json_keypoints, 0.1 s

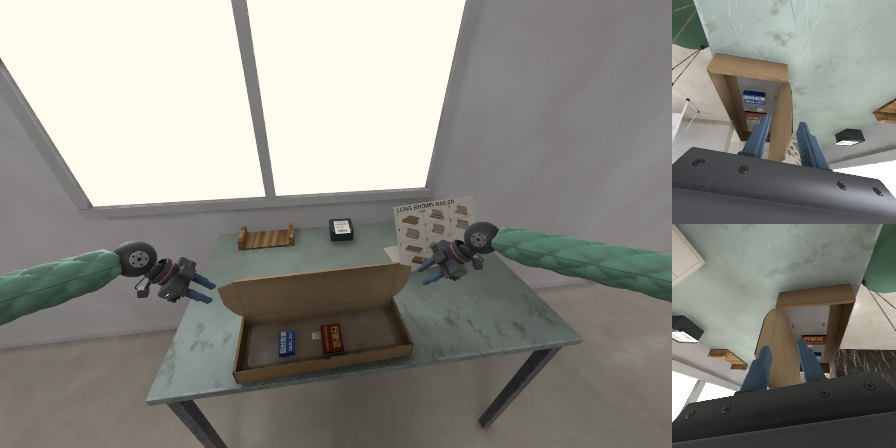R 664 -368 1085, 22 52 -83, -97 1 -25, 36. L 688 292 1082, 12 -57 -81, 99 2 14, 38. Base. Camera 148 -13 1649, 83 -11 -55, -14 -99 0
{"right": {"points": [637.6, -430.7, 1184.3, 691.5, -368.9, 1092.3, 637.2, -368.1, 1078.1]}, "left": {"points": [673.0, 360.8, 1179.5, 716.0, 292.7, 1086.0, 659.0, 291.8, 1078.1]}, "base": [0.0, 0.0, 0.000]}

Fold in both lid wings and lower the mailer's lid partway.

{"right": {"points": [685.7, -439.5, 1178.5, 726.7, -370.0, 1085.3, 671.2, -371.0, 1077.0]}, "left": {"points": [674.1, 361.0, 1178.9, 717.1, 292.7, 1085.5, 660.1, 291.8, 1077.7]}, "base": [0.0, -0.1, -0.001]}
